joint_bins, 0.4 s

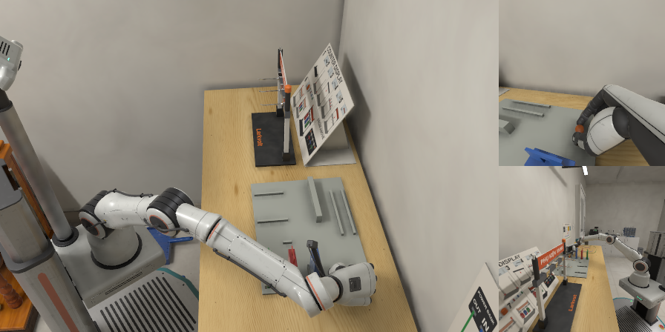R joints 68 52 51 30 83 -62, 536 -585 30, 36 54 -77, 84 -55 0, 4, tips 20 48 176, 24 84 178, 9 62 96, -14 57 85, -30 57 77. Torso joints 348. Base. Camera -112 -1056 1168, 42 60 -68, 80 -60 -3

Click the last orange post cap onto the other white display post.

122 122 112 111 144 146 0 127 122 130 127 134 131 128 128 125 127 129 125 128 129 126 128 128 128 128
